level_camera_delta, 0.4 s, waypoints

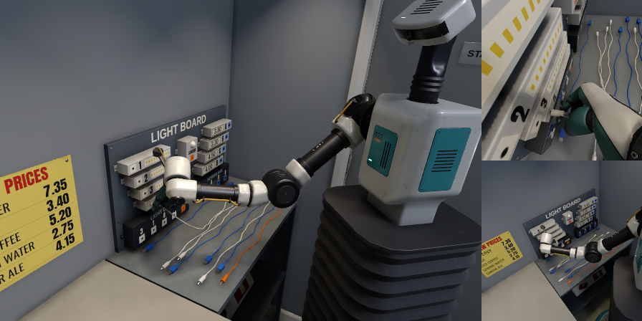R -251 557 914, -66 75 -1, 42 38 83, 0, tips 13 44 123, 16 54 125, 6 44 68, -10 40 61, -21 40 55. Base. Camera 701, 2 38 93, 100 -6 0

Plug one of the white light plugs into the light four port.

R500495500500500501500t502494501i500502500m500500500r500500503l500500503 B500500500
